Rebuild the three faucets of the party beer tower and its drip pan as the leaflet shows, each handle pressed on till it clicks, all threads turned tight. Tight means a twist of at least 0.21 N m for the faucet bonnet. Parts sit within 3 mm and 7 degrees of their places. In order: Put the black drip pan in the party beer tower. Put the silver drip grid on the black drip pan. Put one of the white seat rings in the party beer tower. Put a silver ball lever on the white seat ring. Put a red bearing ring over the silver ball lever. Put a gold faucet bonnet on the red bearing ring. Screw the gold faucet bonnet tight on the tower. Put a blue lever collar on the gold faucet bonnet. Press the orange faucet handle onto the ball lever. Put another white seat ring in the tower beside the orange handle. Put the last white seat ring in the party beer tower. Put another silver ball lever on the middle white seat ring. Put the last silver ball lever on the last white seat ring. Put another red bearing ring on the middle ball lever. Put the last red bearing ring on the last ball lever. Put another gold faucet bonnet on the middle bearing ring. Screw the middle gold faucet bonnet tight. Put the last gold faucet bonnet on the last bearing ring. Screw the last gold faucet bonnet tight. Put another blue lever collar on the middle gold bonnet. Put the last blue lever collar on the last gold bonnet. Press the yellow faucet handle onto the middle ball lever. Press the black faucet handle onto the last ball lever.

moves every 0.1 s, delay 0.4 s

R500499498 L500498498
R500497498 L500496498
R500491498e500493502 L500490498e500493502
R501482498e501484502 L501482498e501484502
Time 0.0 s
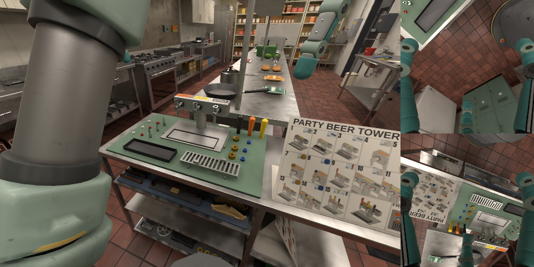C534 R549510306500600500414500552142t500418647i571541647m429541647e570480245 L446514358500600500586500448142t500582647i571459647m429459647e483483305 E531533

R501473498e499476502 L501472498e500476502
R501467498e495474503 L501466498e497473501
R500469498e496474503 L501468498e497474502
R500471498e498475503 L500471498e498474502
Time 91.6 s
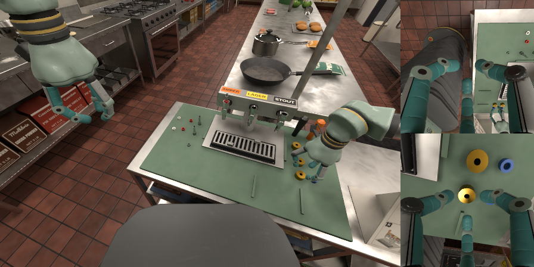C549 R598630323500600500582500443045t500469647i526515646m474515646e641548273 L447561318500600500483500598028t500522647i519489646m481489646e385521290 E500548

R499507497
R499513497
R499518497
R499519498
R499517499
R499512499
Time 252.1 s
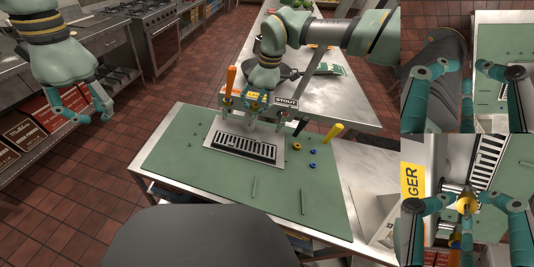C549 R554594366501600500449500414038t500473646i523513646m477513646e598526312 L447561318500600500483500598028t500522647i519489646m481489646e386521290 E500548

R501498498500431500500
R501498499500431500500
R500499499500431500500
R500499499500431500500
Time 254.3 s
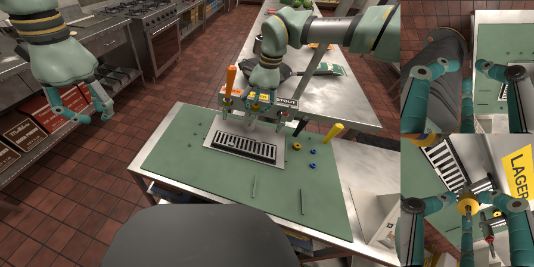C549 R554594366500600500597500523038t500473646i523513646m477513646e598524311 L447561318500600500483500598028t500522647i519489646m481489646e386521290 E500548

R500499498500573500500t500506498i491495496m509494496
R500499499500574500500t500510496i487492493m513492493
R500499499501574500500i487494494
R500499499501574500500
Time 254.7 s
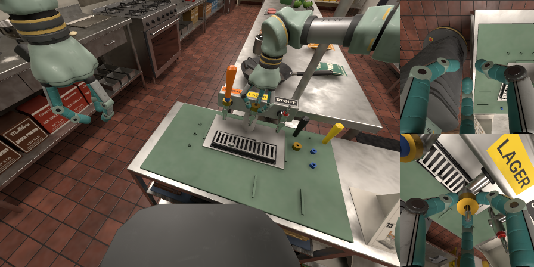C549 R554594366500600500599500487032t500476646i521512646m479512647e597524311 L447561318500600500483500598028t500522647i519489646m481489646e386521290 E500548

R500498498501575500500m511493495
R500498498500575500500
R500498499500575500500
R500498499500574500500i487496495
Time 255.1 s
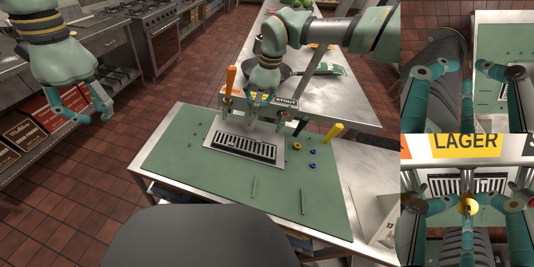C549 R554594366500600500554500416028t500478645i520510645m482511645e597524311 L447561318500600500483500598028t500522647i519489646m481489646e386521290 E500548

R500498498500574500500
R500498498500574500500
R500499498500574500500
R500499498500574500500e498503502
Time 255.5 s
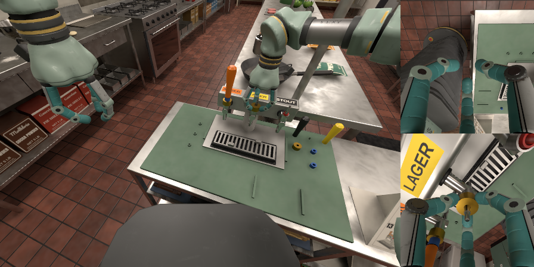C549 R554594366501600500469500405028t500478645i520510645m482511646e598525311 L447561318500600500483500598028t500522647i519489646m481489646e386521290 E500548

R500498498500574500500
R500498498500575500500
R500499498500575500500
R500498498500575500500
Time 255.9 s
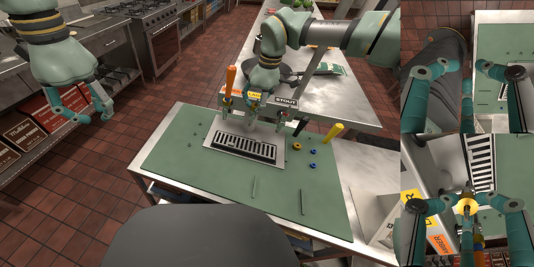C549 R554594366501600499407500463028t500478645i520510645m481511646e598527312 L447561318500600500483500598028t500522647i519489646m481489646e385521290 E500548

R500498498500570500500
R499498498500550500500
hold
hold
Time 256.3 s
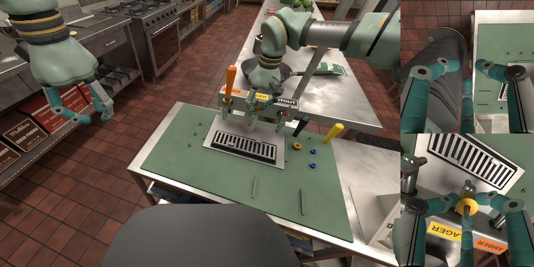C549 R554594366500600499412501548028t500478645i519510645m481511646e598528312 L447561318500600500483500598028t500522647i519489646m481489646e385521290 E500548

hold
Ri488496495m513494494
R500498498500500500500t500506498i491497497m510496496
R500498498500502500500t500502499i497499499m503498499
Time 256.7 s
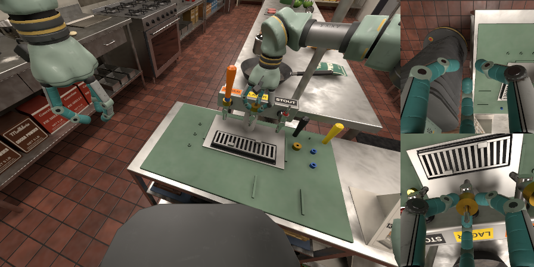C549 R554594366500600499450501587028t500478645i519510645m481511646e599529312 L447561318500600500483500598028t500522647i519489646m481489646e385521290 E500548

R500498499500499500500t500499500i501500500m499500500
R499499499501478500500t500497500i502501500m498501500
R499499499501453500500t500498500
R500499499500434500500
R501499499500427500500
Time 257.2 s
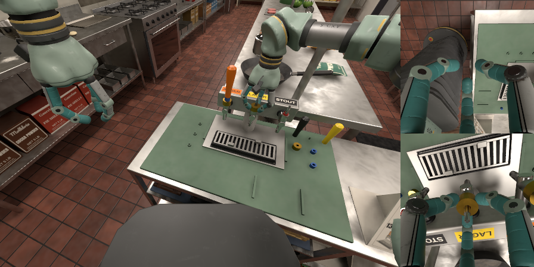C549 R554594366500600499452501588029t500478645i519511646m480511646e599529312 L447561318500600500483500598028t500522647i519489646m481489646e385521290 E500548

R501499499500425500500
R500499499500424500500
R500498498500424500500
R500498498500424500500
